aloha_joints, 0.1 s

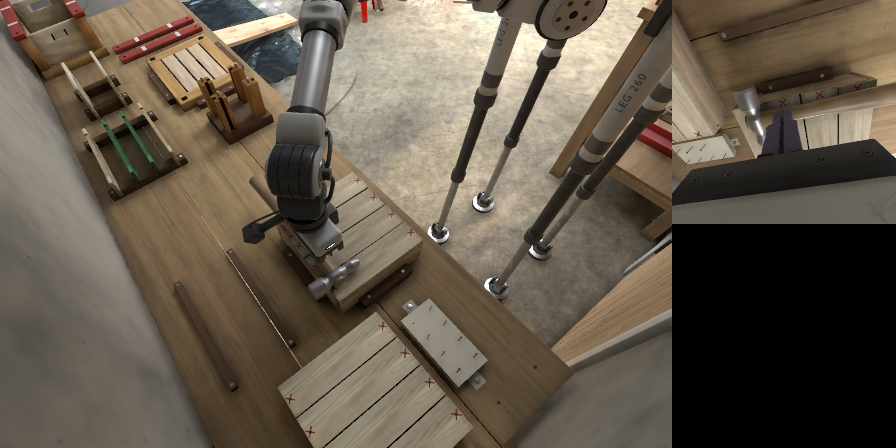R joints 38 106 -109 87 -71 73 43, 806 31 102, -1 0 -100, 1 -100 0, 2. Torso joints 651. Base. Camera 932 329 686, -27 -47 -84, -81 59 -7
[0.660, 1.856, -1.899, 1.526, -1.246, 1.276, 0.756, 0.02, 0.651, 0.000, 0.000, 0.000]

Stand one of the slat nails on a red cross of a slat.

[0.664, 1.851, -1.896, 1.526, -1.244, 1.271, 0.752, 0.12, 0.651, 0.000, 0.000, 0.000]
